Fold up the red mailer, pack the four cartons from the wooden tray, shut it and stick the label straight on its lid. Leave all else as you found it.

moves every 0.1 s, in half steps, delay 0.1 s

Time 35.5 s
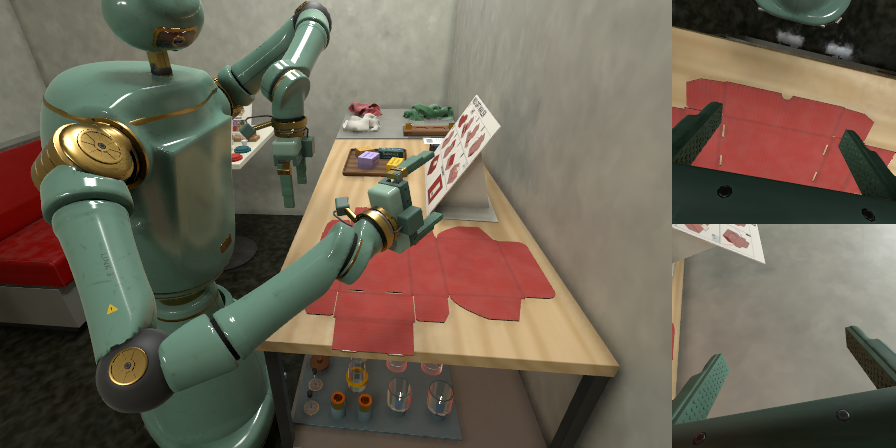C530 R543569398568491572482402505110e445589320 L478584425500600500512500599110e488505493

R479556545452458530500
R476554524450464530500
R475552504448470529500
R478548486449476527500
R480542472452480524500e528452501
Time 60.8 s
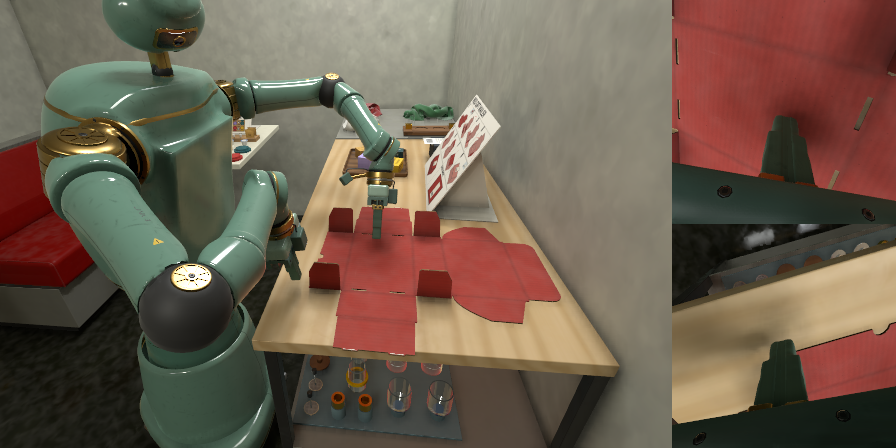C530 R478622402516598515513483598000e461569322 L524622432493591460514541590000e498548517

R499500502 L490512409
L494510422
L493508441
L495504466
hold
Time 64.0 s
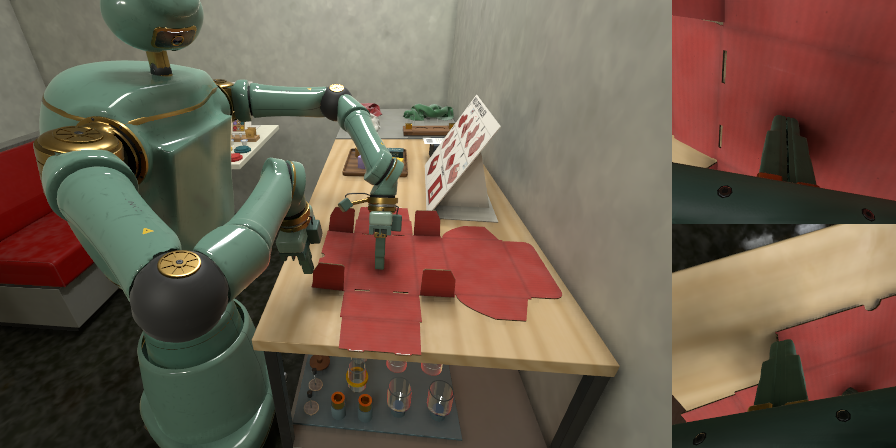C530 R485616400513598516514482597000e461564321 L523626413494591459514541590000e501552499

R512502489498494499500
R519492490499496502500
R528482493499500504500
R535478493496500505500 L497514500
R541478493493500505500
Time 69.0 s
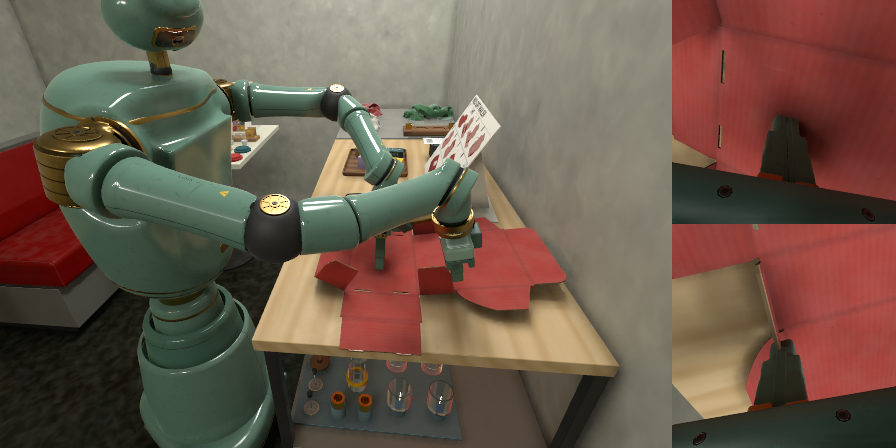C530 R558614391524596514507484598000e480563350 L523626413494591459514541590000e501552499

R459474507492502493500
R451478507490502494500
R445482508490502494500
R441492507490502494500
R440500508490502494500
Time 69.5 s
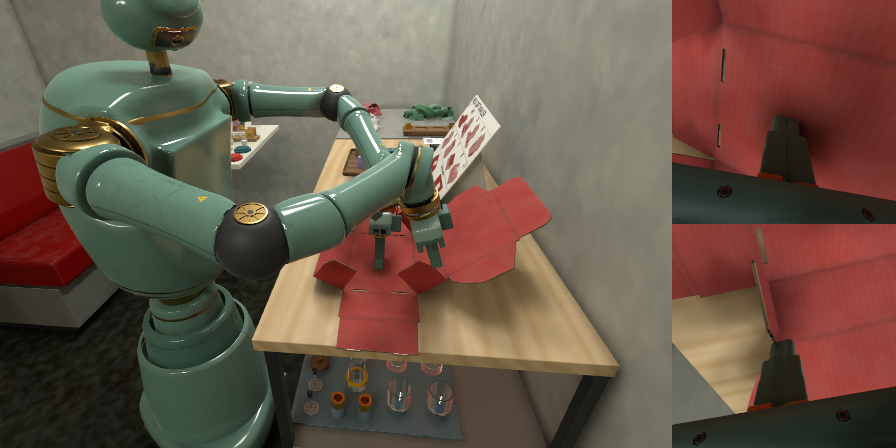C530 R547608392533594506508491599000e476561341 L523626413494591459514541590000e501552499

R442510508492502493500
R449518506497500495500
R461522505
R473522503
R487522502
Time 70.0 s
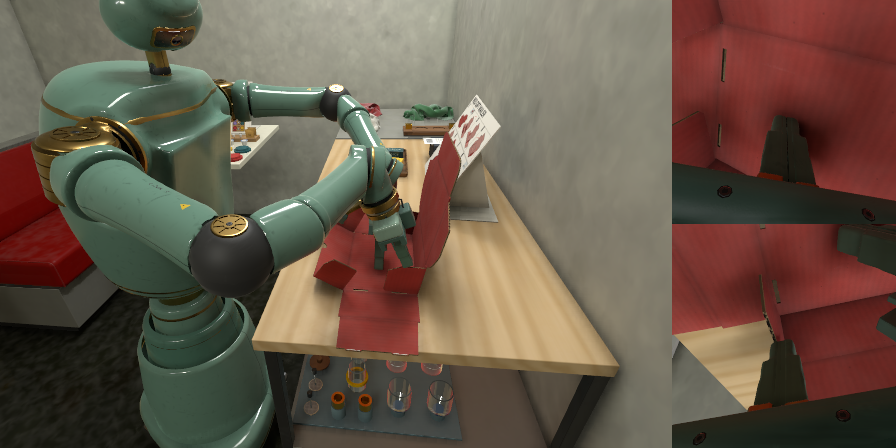C530 R534609394539592501509495600000e472561334 L523626413494591459514541590000e501552499

R497522500
hold
hold
hold
R507514498 L501492498
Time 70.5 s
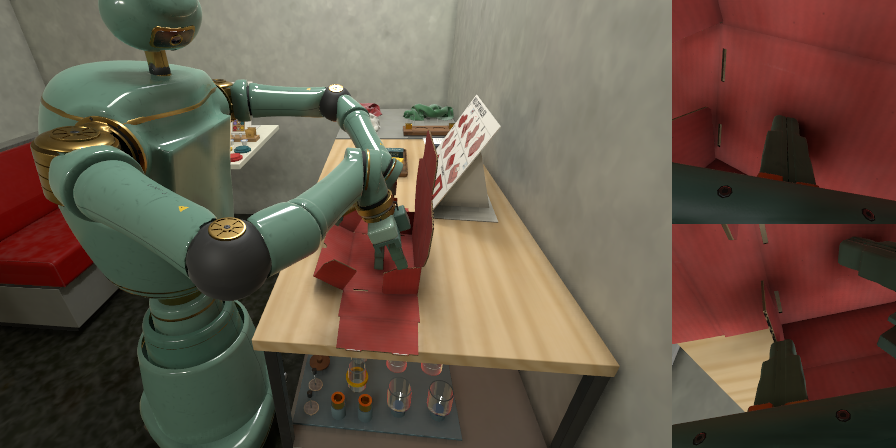C530 R532610394538592501509495599000e472561333 L523626413494591459514541590000e501552499

R507512498 L500470503501504498516
L495450517505520491500
L491442537512538484535
L486444552517554478500
L485446559520562477521
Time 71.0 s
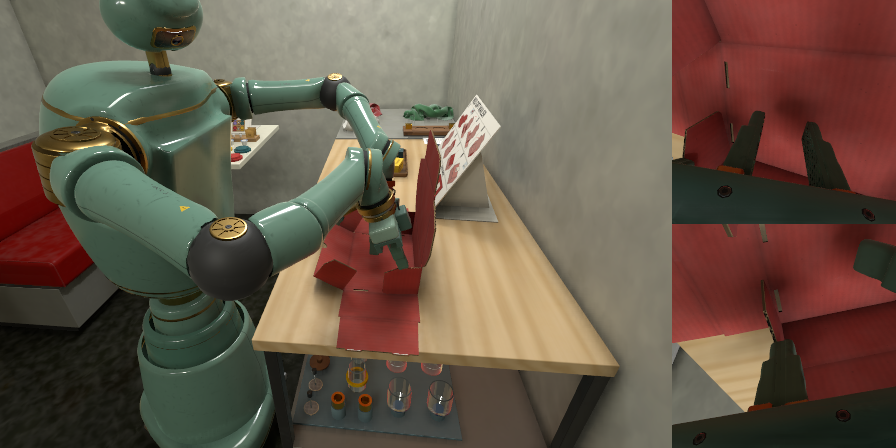C530 R533610394538593501509495599000e472561333 L521615420496595468540531586037e500543504

L483448562521564476500
L484448563521566473520
L486454565521566473500e487454536
L486462568520566477509e485462538
L483476571519568487500
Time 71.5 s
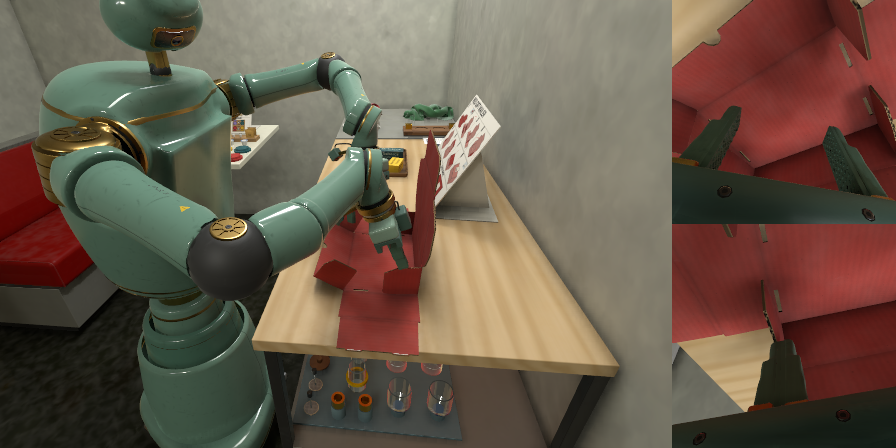C530 R533610394538593501509495599000e472561333 L516602437505599486586502551087e497532514

L481486571518570497510
L481498571519572503500
L482508569517568505503
L487528555513550503500
L491548535509530502500
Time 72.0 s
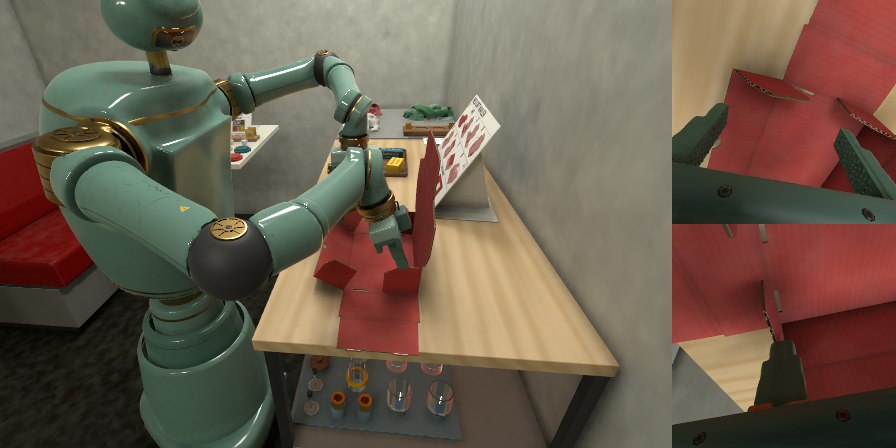C530 R533610394538593501509495599000e472561333 L511602454501600497600498497100e494533524

L497554516506514502500
L500544506
L502526501
L500510500
hold
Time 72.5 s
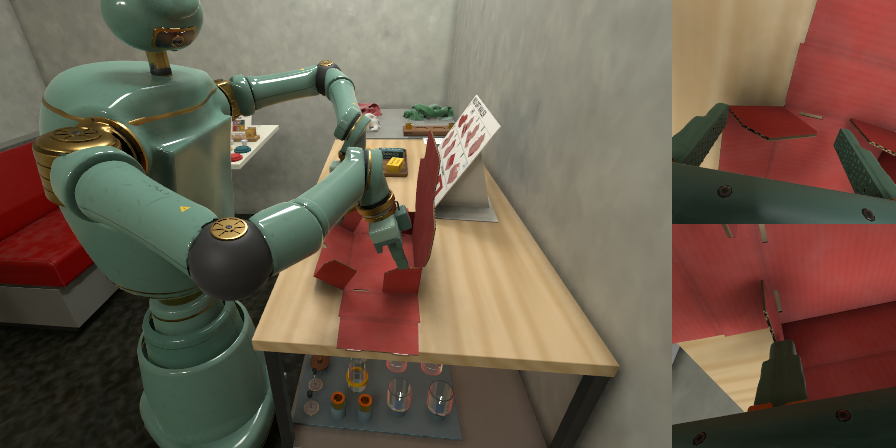C530 R533610394538593501509495599000e472561333 L511612457500600500599500488100e494540526

hold
R504516498 L508500497
L515500492500502500500
R504518498 L519498493
L522492496499500502490
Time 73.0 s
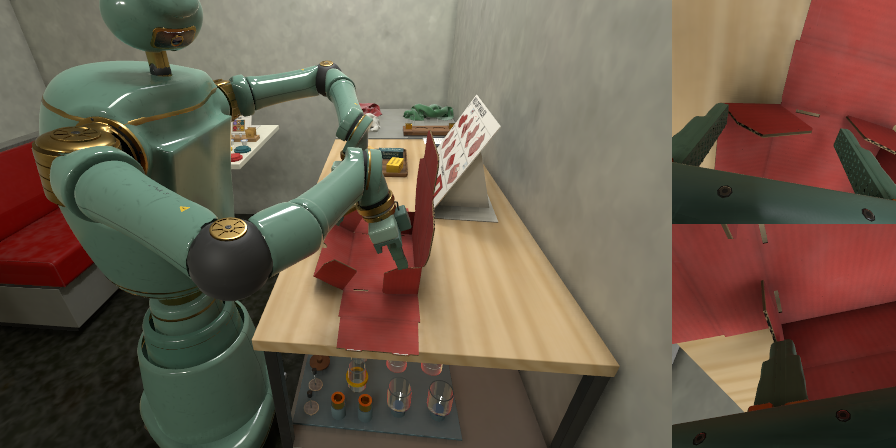C530 R533610394538593501509495600000e472561333 L513612456500600500599500487100e495540524

L527488497
L528488495500500500483
L531490495
L534494495501500498490
L531500495
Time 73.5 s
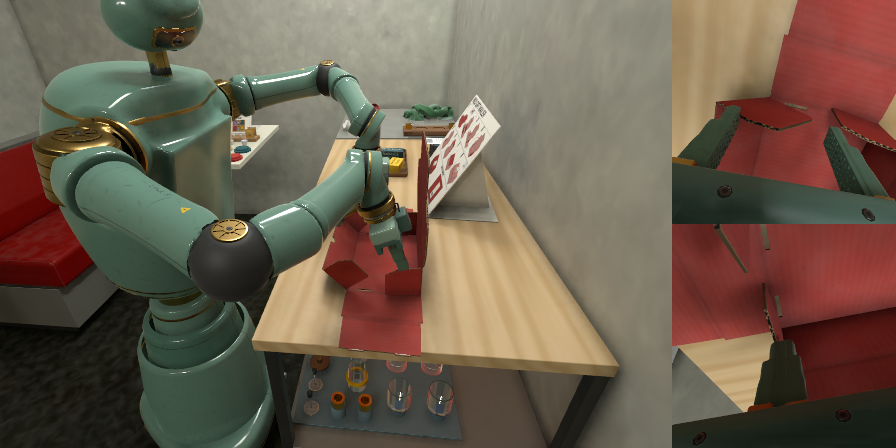C530 R533611394538592501509495599000e472562333 L520608455499600500599501488070e496539522

L528506495
L520506499
hold
hold
hold
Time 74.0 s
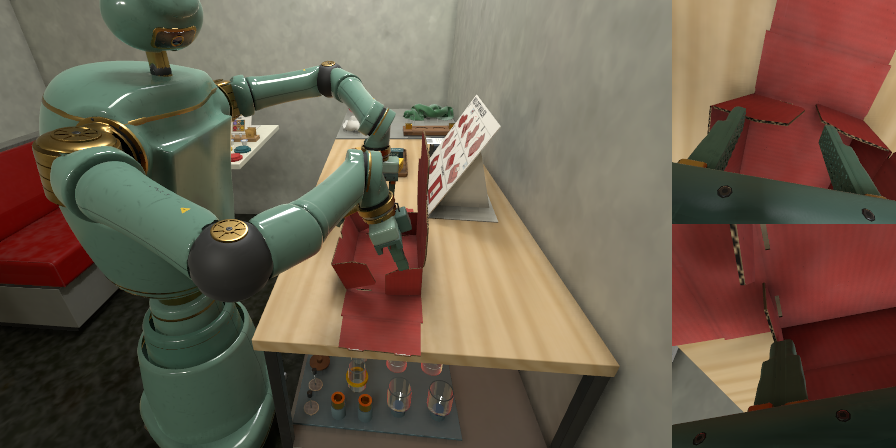C530 R533611394538592501509495599000e472562333 L524608454499600500599501488070e496540520

L525508496498504499500
L545508491498506499500
L541510493500506497500
L528512495
L518518497
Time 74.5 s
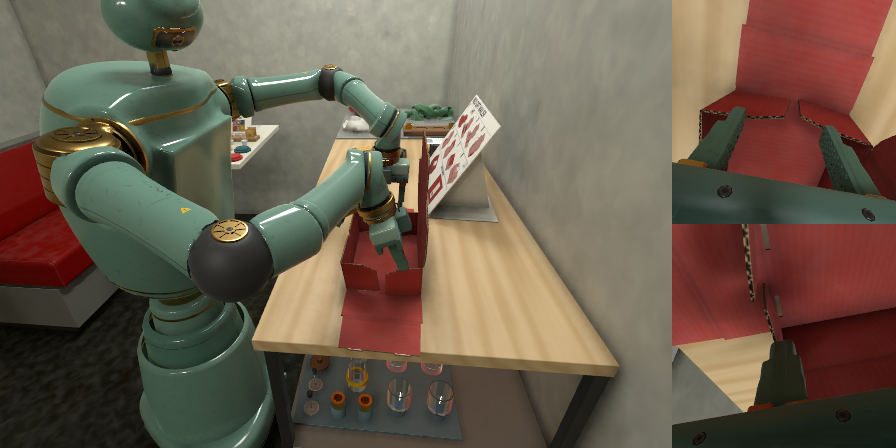C530 R533611394538592501509495599000e472562333 L531610453499600500599500484070e498542517

L513522498
L506520500
L502518501
hold
hold
hold
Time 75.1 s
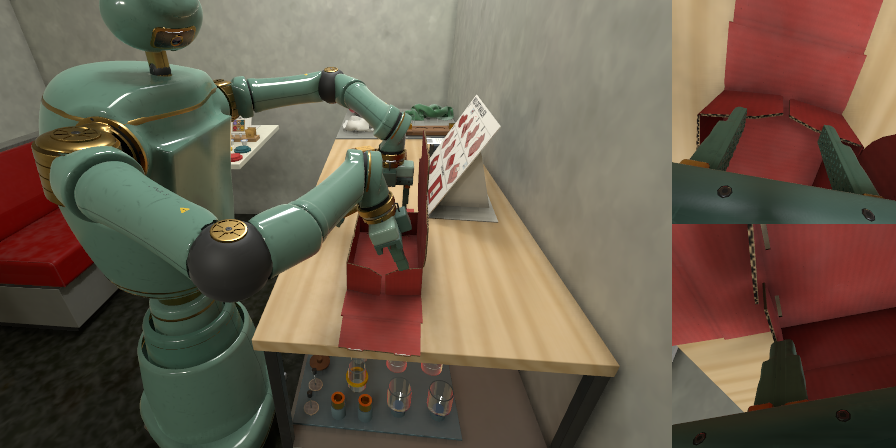C530 R533611394538592501509495599000e472562333 L533611453500600500599500484068e498543516

R501508498
R501492496 L500518500
R496476489500502506500
R480476462500504521500
R465490434500506540500 L499518502
R456502419502508549500
